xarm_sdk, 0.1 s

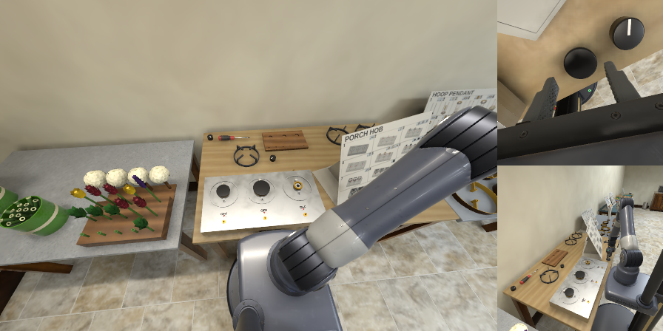R 228 -342 47, 0 1 -100, -25 -97 -1, 63. Base. Camera 13 146 778, 59 -5 -81, -9 -100 0
arm.set_servo_cartesian([227.6, -341.6, 46.8, -179.3, 0.0, -14.6])
arm.set_gripper_position(483)
base.move(0.0, 0.0, 0.0)

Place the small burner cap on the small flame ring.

arm.set_servo_cartesian([231.5, -344.3, 30.4, -179.3, 0.1, -14.6])
base.move(0.0, -0.1, 0.0)
